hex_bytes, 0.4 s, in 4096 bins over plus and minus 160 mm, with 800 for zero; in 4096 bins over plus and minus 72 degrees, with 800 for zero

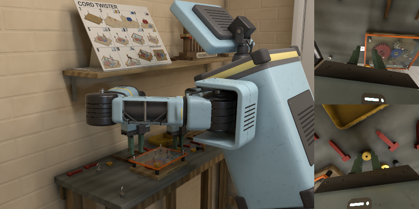R 97 524 1470, 0 100 0, 81 0 59, 24. L -89 442 1212, 0 100 -1, 75 0 66, 36. Base. Camera 540, 0 21 98, 100 1 0

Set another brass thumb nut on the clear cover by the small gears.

800800800800800800FFF9C578B8177F87F9442AD2800800800
